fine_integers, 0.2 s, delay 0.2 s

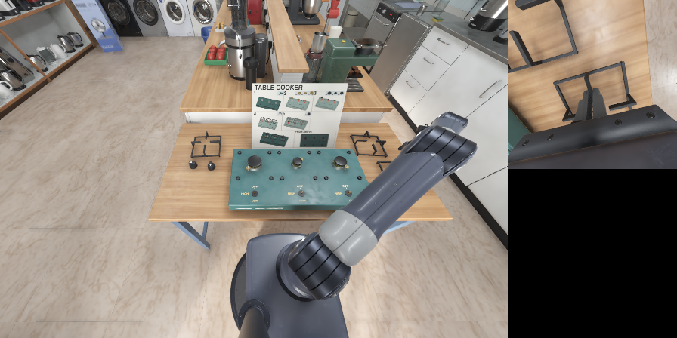R 466 -507 48, 1 0 -100, -3 -100 0, 5. Base. Head 0 55. Camera 14 151 656, 57 0 -82, 0 -100 0
46620,-50711,4770,-31388,516,-85,547,0,0,0,-17,9587

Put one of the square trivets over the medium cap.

46663,-49806,10751,-31410,514,-86,0,8,-8,0,-7,9573
